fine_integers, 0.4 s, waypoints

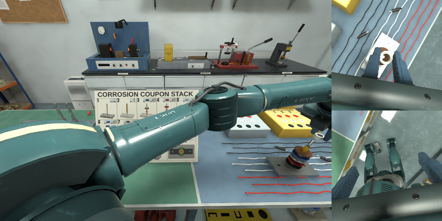R 336 -111 449, 0 0 -100, 0 -100 0, 110. L 672 -82 195, 44 -22 -87, -45 -89 -1, 23. Base. Head 44 34. Camera 94 61 501, 60 57 -56, 69 -72 0
33553,-11093,44910,-31408,5,9,11000,67193,-8179,19512,28532,-6842,7499,2253,0,0,0,7664,5950

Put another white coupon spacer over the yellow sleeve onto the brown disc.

33498,-11048,44937,-31413,4,2,11000,67185,-7703,18408,28574,-6720,7518,1394,21,-23,0,7662,5949
